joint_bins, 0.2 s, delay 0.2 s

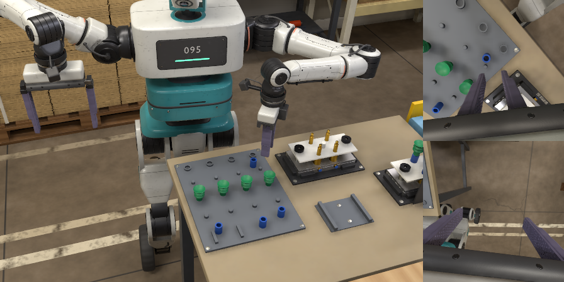R joints -12 126 31 106 -52 94 -149, 370 -348 256, 0 0 -100, 0 -100 0, 128. L joints 87 54 -79 132 -86 98 -41, 329 195 74, 0 0 -100, -87 48 0, 34. Torso joints 344. Base. Camera 1365 -159 991, -76 14 -64, 17 99 1

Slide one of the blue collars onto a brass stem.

128 128 128 128 128 128 128 255 126 121 125 127 123 127 134 62 128 128 128 128
